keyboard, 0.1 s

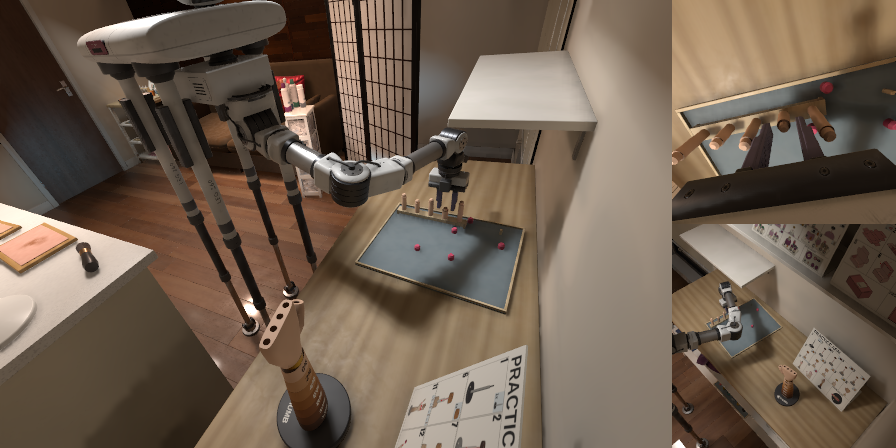R 282 607 846, 0 100 0, 85 0 -53, 33. Base. Camera 680, -8 60 80, 99 14 0

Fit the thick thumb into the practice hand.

> f8
